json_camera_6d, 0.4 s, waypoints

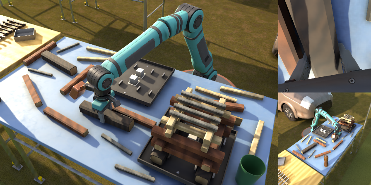R -153 107 1103, 1 74 68, -46 61 -65, 50. Base. Camera 849, -1 -73 -68
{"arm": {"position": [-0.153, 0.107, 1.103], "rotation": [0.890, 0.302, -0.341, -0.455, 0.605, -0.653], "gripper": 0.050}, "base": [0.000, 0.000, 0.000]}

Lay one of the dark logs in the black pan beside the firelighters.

{"arm": {"position": [-0.152, 0.091, 1.089], "rotation": [0.890, 0.301, -0.342, -0.456, 0.607, -0.651], "gripper": 0.040}, "base": [0.000, 0.000, 0.000]}
